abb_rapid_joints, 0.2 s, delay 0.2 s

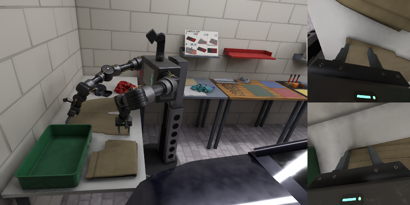R joints 86 -15 -122 31 -58 -4 -21, 743 -39 837, 48 -13 -87, -26 -97 0, 55. L joints 99 39 -124 130 -52 -8 69, 377 215 836, -5 -20 -98, 97 -26 0, 55. Torso joints 705. Base. Camera 621 1242 1626, -36 -81 -46, -93 37 7
T_ROB_R: MoveAbsJ [86.2,-15.0,-122.0,31.2,-58.1,-3.7,-21.2], vmax, fine, tool0;
T_ROB_R: g_MoveTo 54.7;
T_ROB_L: MoveAbsJ [99.3,39.1,-124.1,129.8,-51.9,-7.6,69.0], vmax, fine, tool0;
T_ROB_L: g_MoveTo 54.6;
Set_torso [704.8];
Set_base [0.0,0.0,0.0];

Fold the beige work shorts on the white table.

T_ROB_R: MoveAbsJ [83.9,-16.0,-123.0,28.8,-56.8,-3.7,-21.7], vmax, fine, tool0;
T_ROB_L: MoveAbsJ [96.4,38.3,-124.4,128.1,-51.0,-9.6,67.7], vmax, fine, tool0;
Set_base [0.2,0.0,0.0];
